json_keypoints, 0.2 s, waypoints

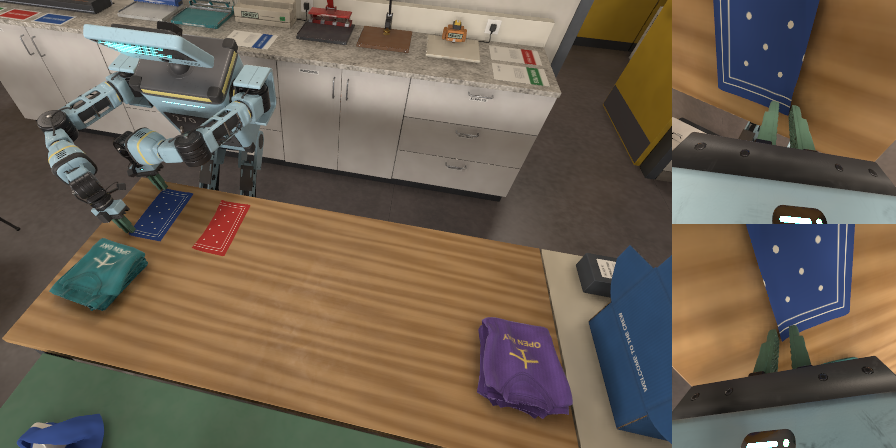R 570 -91 822, 1 34 -94, 1 94 34, 16. L 335 -90 823, 1 35 -94, -1 -94 -35, 16. Base. Camera 1299 791 1865, -66 -11 -74, -20 98 4
{"right": {"points": [569.2, -132.0, 934.2, 569.9, -107.4, 815.4, 570.2, -74.0, 827.7]}, "left": {"points": [334.4, -132.1, 935.8, 334.9, -107.1, 817.1, 335.4, -73.7, 829.5]}, "base": [0.0, 0.0, 0.000]}

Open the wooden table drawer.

{"right": {"points": [569.0, -132.3, 941.2, 569.7, -125.9, 820.0, 570.1, -91.0, 827.1]}, "left": {"points": [335.7, -131.5, 942.3, 335.5, -125.1, 821.2, 336.0, -90.2, 828.2]}}
